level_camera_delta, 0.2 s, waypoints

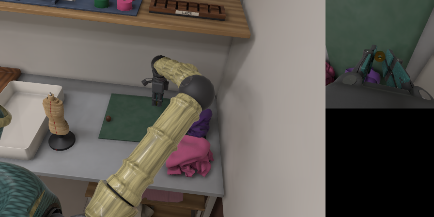R 45 956 1108, 0 100 1, 18 -1 98, 26. Base. Camera 1058, 5 67 74, 100 -8 0

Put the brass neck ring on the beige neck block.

R458471462499500500494 B500500500
